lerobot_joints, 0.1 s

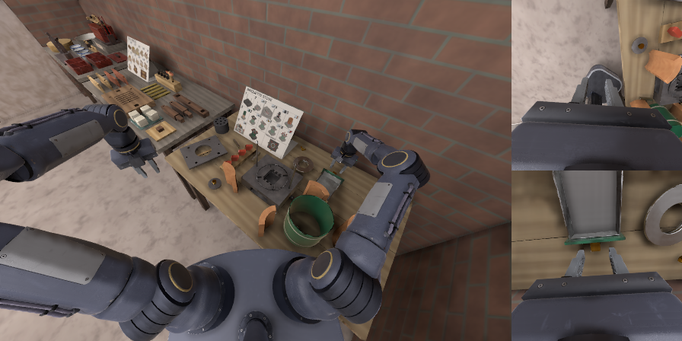R joints 38 64 23 50 -43 65 -146, 579 -480 858, 0 0 -100, 70 71 0, 46. L joints 34 14 28 96 -28 71 29, 426 345 1106, 0 0 -100, 46 -89 0, 32. Torso joints 587. Base. Camera 45 -5 1592, 60 -4 -80, -6 -100 0
{"right_j1.pos": 37.7, "right_j2.pos": 63.9, "right_j3.pos": 23.3, "right_j4.pos": 49.5, "right_j5.pos": -43.2, "right_j6.pos": 64.7, "right_j7.pos": -146.2, "right_grip.pos": 42, "left_j1.pos": 33.9, "left_j2.pos": 14.5, "left_j3.pos": 27.9, "left_j4.pos": 95.7, "left_j5.pos": -28.0, "left_j6.pos": 71.2, "left_j7.pos": 29.5, "left_grip.pos": 29, "t1.pos": 587.0, "forward.pos": 0.0, "left.pos": 0.0, "turn_left.pos": 0.0}

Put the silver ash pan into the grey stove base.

{"right_j1.pos": 37.9, "right_j2.pos": 64.7, "right_j3.pos": 23.1, "right_j4.pos": 49.5, "right_j5.pos": -43.4, "right_j6.pos": 63.8, "right_j7.pos": -146.2, "right_grip.pos": 42, "left_j1.pos": 33.9, "left_j2.pos": 14.5, "left_j3.pos": 27.9, "left_j4.pos": 95.6, "left_j5.pos": -28.0, "left_j6.pos": 71.2, "left_j7.pos": 29.5, "left_grip.pos": 29, "t1.pos": 587.0, "forward.pos": 0.1, "left.pos": -0.1, "turn_left.pos": 0.0}
